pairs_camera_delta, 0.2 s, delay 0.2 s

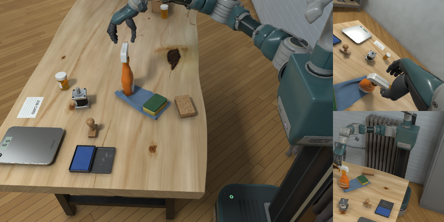R -167 -280 1091, 0 70 71, -100 2 -2, 50, tips 15 14 124, 21 79 125, 4 79 125, -12 80 121, -28 82 110. Camera 841, 0 -70 -71

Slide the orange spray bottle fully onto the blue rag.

position x=+61 y=-39 z=+15 rotation rx=-0.1 ry=+4.4 rz=+4.4 grip=-1 thumb thumb_x=+0 thumb_y=+0 thumb_z=+0 index index_x=+0 index_y=+0 index_z=+0 middle middle_x=+0 middle_y=+0 middle_z=+0 little little_x=+0 little_y=+0 little_z=+0
